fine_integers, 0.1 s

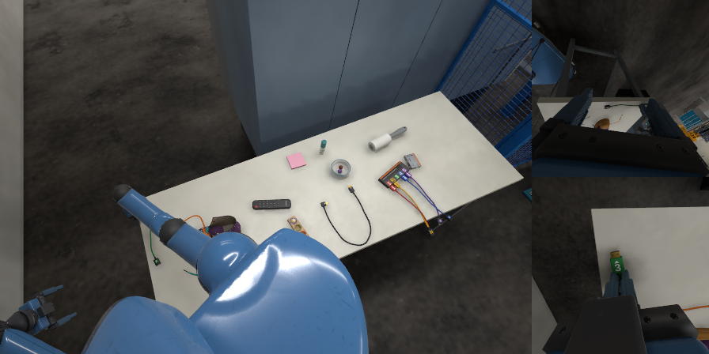R 678 -308 13, 0 0 -100, -51 -86 0, 6. L 629 95 179, 8 -48 -87, 81 -47 34, 94. Base. Camera -74 -133 1250, 26 -42 -87, -89 -46 -4
67832,-30770,1338,30284,-8323,-62,604,62926,9462,17915,23382,12386,-2208,9394,0,0,0

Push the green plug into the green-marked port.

67860,-30772,2793,30285,-8317,-46,8,62915,9441,17924,23386,12386,-2203,9394,7,12,3
